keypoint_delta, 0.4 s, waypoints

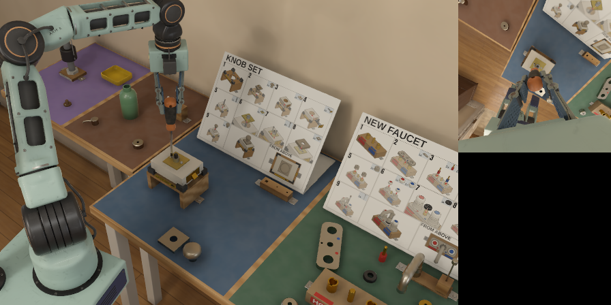R -149 865 1167, -3 100 -1, 99 3 15, 31. Base. Camera 1963, 1 66 75, 100 -1 0

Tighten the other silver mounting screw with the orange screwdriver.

R500501496540502522468498478 B500500500
